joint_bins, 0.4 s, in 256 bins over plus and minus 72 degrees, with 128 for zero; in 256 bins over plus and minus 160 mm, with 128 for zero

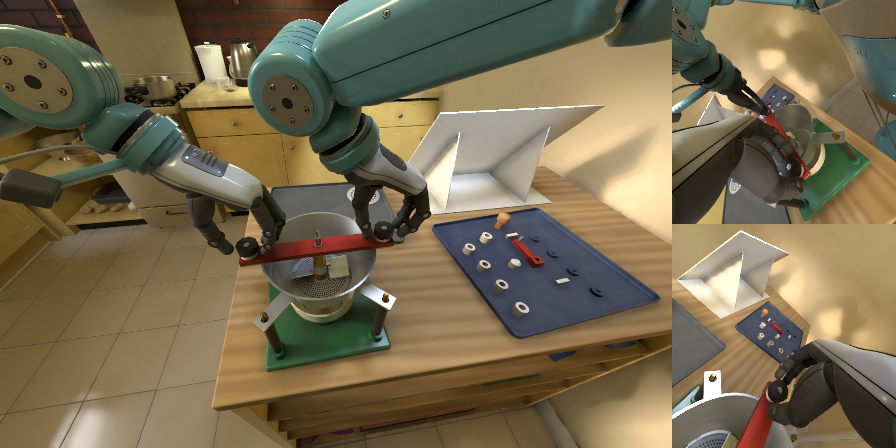R joints 144 -1 -116 93 120 -103 157, 440 -60 1057, 1 0 -100, 15 -99 0, 34, tips 9 22 124, 25 70 125, 7 73 126. L joints 122 57 -91 122 119 -63 -16, 400 132 1058, 0 0 -100, -16 99 0, 35, tips 18 -21 124, 24 -72 126, 5 -70 125. Torso joints 238. Base. Camera 180 3 1298, 74 2 -67, 3 -100 0

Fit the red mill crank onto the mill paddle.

131 130 129 127 129 125 125 70 131 132 127 127 125 128 127 125 127 130 128 130 127 130 126 131 94 127 127 128 127 129 127 128 128 128 128 128 128 128
